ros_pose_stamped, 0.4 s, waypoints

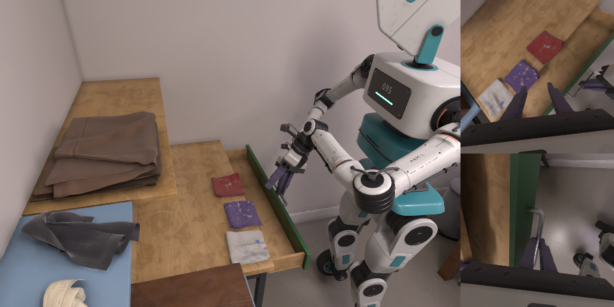R 382 -167 691, 30 22 -93, -93 -14 -34, 12. L 476 -8 891, 43 -13 -89, -52 -84 -13, 55. Base. Camera 736 825 1575, -10 -83 -55, -99 10 3
right_pose: {position: {x: 0.3819, y: -0.1667, z: 0.6910}, orientation: {x: -0.754, y: 0.629, z: -0.048, w: 0.185}}
right_gripper: {position: 0.0119}
left_pose: {position: {x: 0.4762, y: -0.0079, z: 0.8908}, orientation: {x: -0.932, y: 0.280, z: -0.232, w: 0.000}}
left_gripper: {position: 0.0548}
base: {forward: 0.0000, left: 0.0000, turn_left: 0.000}

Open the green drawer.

right_pose: {position: {x: 0.3373, y: -0.1732, z: 0.6888}, orientation: {x: -0.753, y: 0.638, z: -0.026, w: 0.162}}
right_gripper: {position: 0.0000}
left_pose: {position: {x: 0.4798, y: -0.0016, z: 0.8912}, orientation: {x: -0.957, y: 0.175, z: -0.212, w: -0.094}}
left_gripper: {position: 0.0572}
base: {forward: 0.0001, left: 0.0000, turn_left: 0.000}
